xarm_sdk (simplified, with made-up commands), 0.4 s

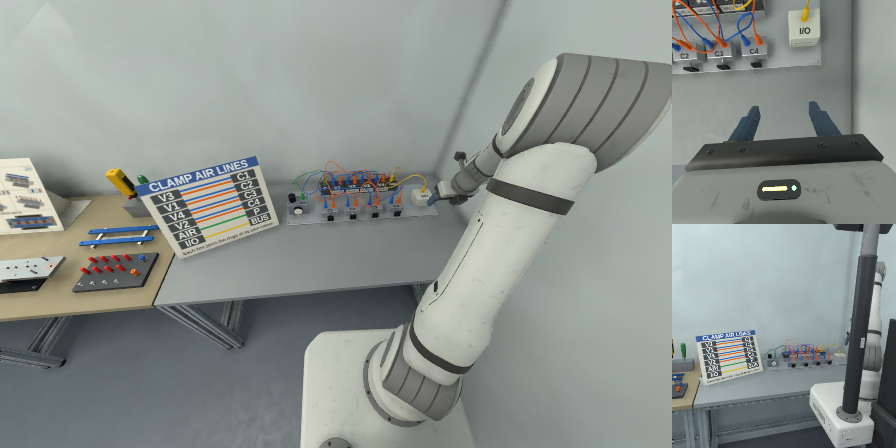R 554 -242 213, 40 3 -92, 8 -100 1, 70. Base. Camera 1 147 755, 65 -3 -76, -4 -100 0
arm.set_servo_cartesian([554.4, -241.8, 212.5, 179.7, -23.7, 4.8])
arm.set_gripper_position(544)
base.move(0.0, 0.0, 0.0)

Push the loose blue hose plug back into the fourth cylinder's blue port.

arm.set_servo_cartesian([535.0, -261.1, 224.9, 179.6, -20.3, 3.5])
